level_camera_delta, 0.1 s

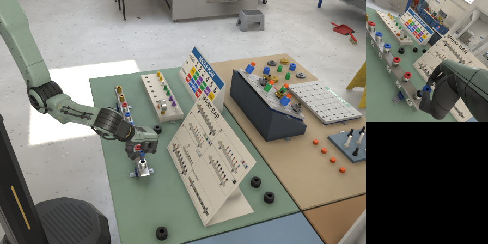R -120 840 885, 1 100 2, 76 -2 65, 7, tips 22 37 128, 24 73 130, 8 54 76, -14 51 67. Base. Camera 977, 2 61 79, 100 -3 0

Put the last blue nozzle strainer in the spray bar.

R500511501500500500493t500507497i501493496m500500500r500500500 B500500500
